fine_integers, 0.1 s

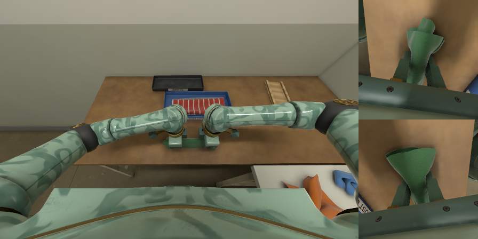R 347 -117 17, -1 4 -100, -100 -1 1, 28. L 345 10 16, -1 -5 -100, 100 1 -1, 28. Base. Head 0 58. Camera 141 0 545, 53 0 -85, 0 -100 0
34695,-11737,1670,-22221,21894,555,2771,34497,956,1633,21907,22115,-692,2831,0,0,0,17,10120

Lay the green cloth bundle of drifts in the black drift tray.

34727,-11743,2525,-22178,21842,467,1828,34530,1040,2490,22012,22024,-507,1843,-3,2,0,32,10116
